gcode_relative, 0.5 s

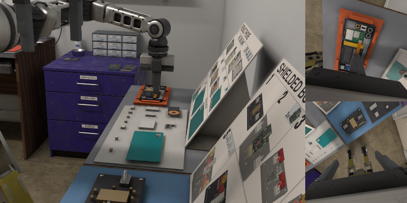R 383 -42 285, 0 0 -100, 0 -100 0, 110. L 307 531 26, -1 0 -100, 94 35 -1, 0. Base. Camera 811 -517 394, -42 85 -33, 89 45 3

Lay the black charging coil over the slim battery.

T2 G91 G1 X51.1 Y-49.2 Z23.5 A0.1 B-0.4 C1.4 S48.5
